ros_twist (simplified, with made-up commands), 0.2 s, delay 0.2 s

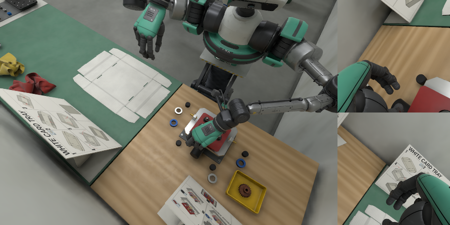R 470 -179 359, 0 0 -100, 100 -1 0, 23, tips 15 28 124, 24 66 126, 6 66 125, -10 40 66, -21 39 60. L 564 84 106, 0 0 -100, -81 58 0, 24, tips 15 -33 122, 23 -72 125, 7 -72 125, -10 -40 66, -22 -39 59. Base. Camera 841 98 766, -43 -24 -87, -53 85 3

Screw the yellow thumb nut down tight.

right_twist: {linear: {x: 0.000, y: 0.000, z: 0.000}, angular: {x: 0.00, y: 0.00, z: 0.00}}
right_gripper: {position: 0.023}
right_thumb: {thumb_x: 0.000, thumb_y: 0.000, thumb_z: 0.000}
right_index: {index_x: 0.000, index_y: 0.000, index_z: 0.000}
right_middle: {middle_x: 0.000, middle_y: 0.000, middle_z: 0.000}
right_ring: {ring_x: 0.000, ring_y: 0.000, ring_z: 0.000}
right_little: {little_x: 0.000, little_y: 0.000, little_z: 0.000}
left_twist: {linear: {x: -0.027, y: 0.031, z: 0.002}, angular: {x: 0.00, y: 0.00, z: 0.00}}
left_gripper: {position: 0.032}
left_thumb: {thumb_x: -0.019, thumb_y: 0.022, thumb_z: 0.005}
left_index: {index_x: 0.000, index_y: 0.000, index_z: 0.000}
left_middle: {middle_x: 0.000, middle_y: 0.000, middle_z: 0.000}
left_ring: {ring_x: 0.000, ring_y: 0.000, ring_z: 0.000}
left_little: {little_x: 0.000, little_y: 0.000, little_z: 0.000}
cmd_vel: {linear: {x: 0.000, y: 0.000}, angular: {z: 0.00}}
